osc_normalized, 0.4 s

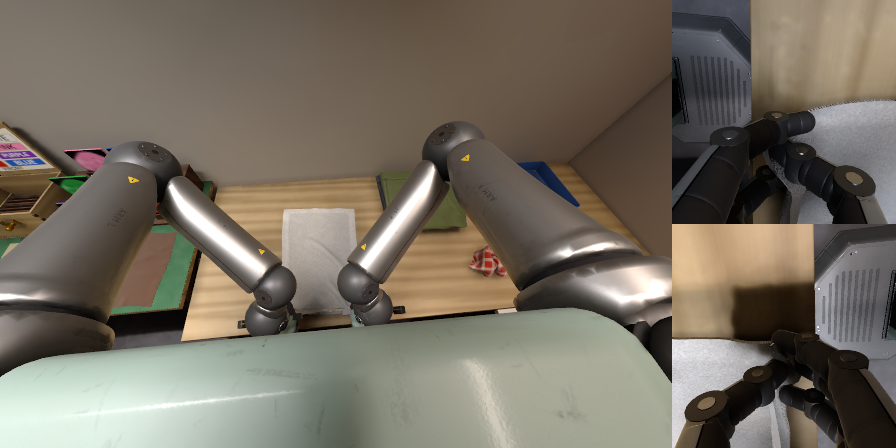R 241 -89 791, 14 -1 -99, -99 0 -14, 1, tips 0 -5 143, 23 0 147, 0 14 149, -23 2 142. L 240 122 794, 14 1 -99, 99 -1 14, 0, tips 0 -2 140, 23 12 140, 0 -16 150, -23 8 141. Base. Head -5 58. Camera 123 -6 1483, 52 -5 -85, -9 -100 0

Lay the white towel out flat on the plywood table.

[-0.015, -0.002, 0.003, 0.002, 0.016, 0.001, 1.00, 0.000, -0.049, 0.036, 0.000, 0.048, 0.017, 0.000, 0.040, 0.012, 0.000, 0.035, 0.011, -0.020, 0.002, -0.004, -0.012, 0.018, -0.001, 1.00, 0.000, 0.055, 0.038, 0.000, -0.045, 0.020, 0.000, -0.038, 0.019, 0.000, -0.042, 0.016, 0.000, 0.000, 0.000, 0.000, 0.000]
